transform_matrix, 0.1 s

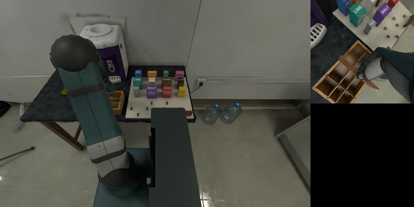R 268 -485 901, 63 -7 -77, -78 -6 -63, 0, tips 14 29 126, 19 42 115, 5 43 114. Base. Head -90 52. Camera -59 98 1533, 0 -61 -79, -100 0 0
matrix: 0.000 -0.777 0.629 0.268 -0.996 -0.059 -0.074 -0.485 0.094 -0.626 -0.774 0.901; gripper: 0.000; thumb: 0.014 0.029 0.126; index: 0.019 0.042 0.115; middle: 0.005 0.043 0.114
base: 0.000 0.000 0.000
head: -1.570 0.909

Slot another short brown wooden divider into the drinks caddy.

matrix: -0.003 -0.775 0.632 0.268 -0.995 -0.059 -0.077 -0.485 0.097 -0.629 -0.771 0.880; thumb: 0.015 0.035 0.125; index: 0.019 0.042 0.114; middle: 0.005 0.041 0.113
head: -1.567 0.909
